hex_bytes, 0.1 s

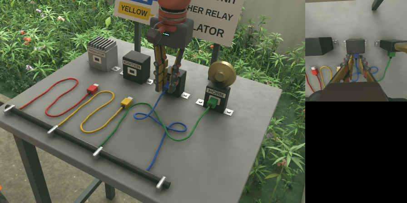R 53 453 653, -1 100 -1, 87 0 -49, 18. Camera 509, 2 62 79, 100 -4 0

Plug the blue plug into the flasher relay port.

805803800800800800FFF
